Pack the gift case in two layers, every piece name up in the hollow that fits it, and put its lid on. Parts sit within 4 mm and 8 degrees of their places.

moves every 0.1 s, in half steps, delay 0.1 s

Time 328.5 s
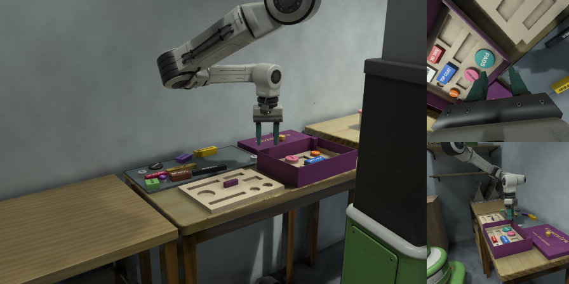C518 R541611577500600500400500509046e473539535

R406500459498536499500
R405502461498538499500
R405502461500538500500
R405500461500538500500
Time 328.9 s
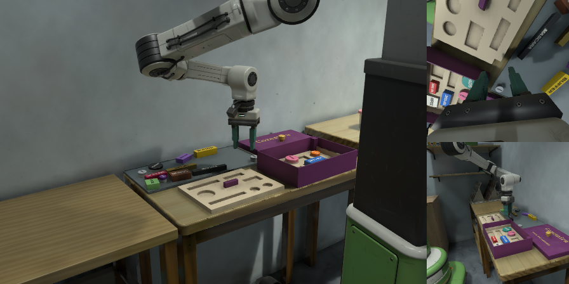C518 R520611569501600500407501536046e462528520

R405500461499538502500e468438434
R405502461499538502500
R405500461500538500500
R405500461500538500500
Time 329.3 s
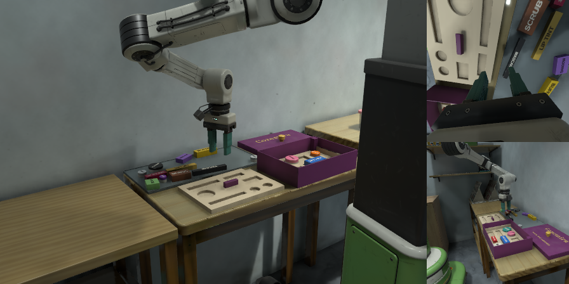C518 R498611560500600500422500563046e454513502

R405502461500538500500e496482420
R405502461500538500500e504506408
R405500461500538500500e507504418
R405500461500538500500e508496433
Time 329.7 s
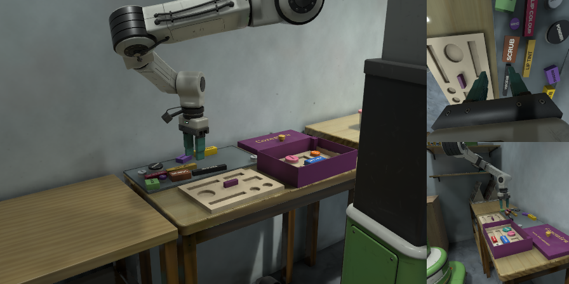C518 R480612553500600500439500580046e454511489

R405502461500538500500e511502436
R405504461500536500500e511502449
R405506461499532502500
R421514466501522503500
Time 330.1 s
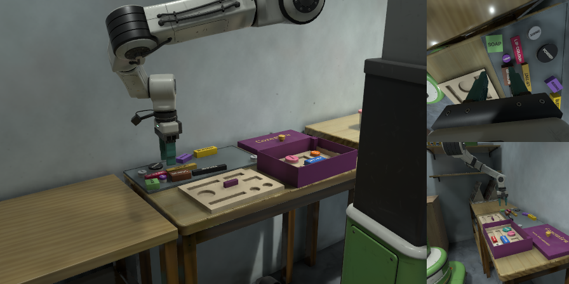C518 R460612545500600499462501593046e456511475

R446524477
R472520488500504500500
hold
R498500499
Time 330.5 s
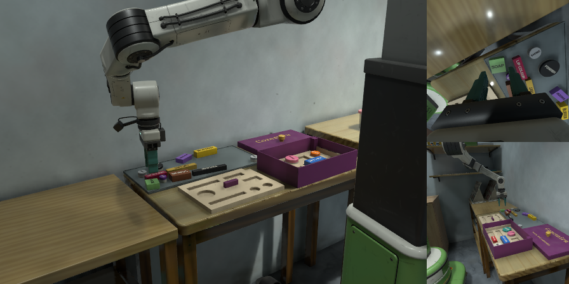C518 R450616540500600500470500595046e457513472

R500500500
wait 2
R500514500500500500503
R498528499
R500542500
